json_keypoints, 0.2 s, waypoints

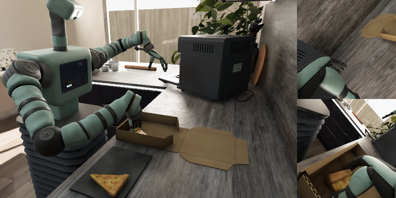R 413 -31 16, -1 1 -100, -16 99 1, 63, tips 12 2 105, 18 75 105, 4 80 105. L 378 360 213, -1 0 -100, -100 0 1, 81, tips 13 10 103, 18 -89 104, 3 -90 105. Base. Camera 763 -748 456, -35 87 -34, 93 37 -1
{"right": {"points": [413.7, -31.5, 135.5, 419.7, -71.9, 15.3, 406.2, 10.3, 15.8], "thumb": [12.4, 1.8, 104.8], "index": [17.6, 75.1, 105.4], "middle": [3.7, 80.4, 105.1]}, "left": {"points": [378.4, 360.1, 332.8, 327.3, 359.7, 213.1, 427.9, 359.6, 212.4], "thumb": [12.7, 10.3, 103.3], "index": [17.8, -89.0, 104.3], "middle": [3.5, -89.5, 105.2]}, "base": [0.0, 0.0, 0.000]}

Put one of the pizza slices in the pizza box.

{"right": {"points": [412.9, -31.1, 135.5, 417.9, -64.2, 15.3, 406.7, 3.3, 15.8], "thumb": [12.2, 6.8, 105.0], "index": [17.1, 72.5, 105.5], "middle": [3.9, 77.4, 105.1]}, "left": {"points": [378.3, 360.3, 332.6, 327.3, 359.9, 212.9, 427.9, 359.8, 212.3]}, "base": [-0.2, -0.1, 0.000]}
